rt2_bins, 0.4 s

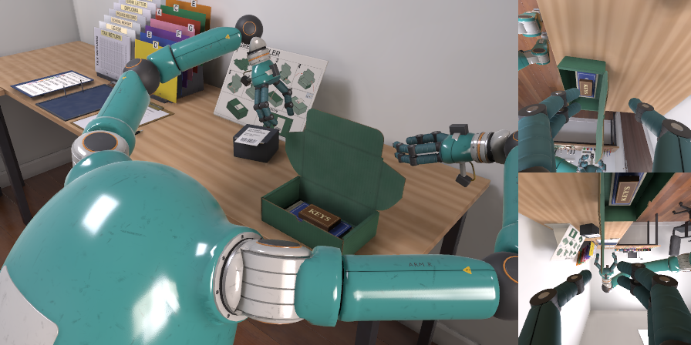R 592 -172 1032, 1 95 -31, -100 -1 -5, 36, tips 0 -27 146, 12 26 146, -12 26 146. L 590 189 995, 3 -44 -90, 100 9 0, 69, tips 0 44 145, 12 -43 147, -12 -42 147. Base. Camera -267 -552 1487, 62 60 -51, 69 -72 0

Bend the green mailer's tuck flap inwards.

0 128 128 128 128 128 128 182 128 128 128 128 128 128 128 128 128 132 130 128 127 129 127 116 128 128 128 128 128 128 128 128 128 128 128 128
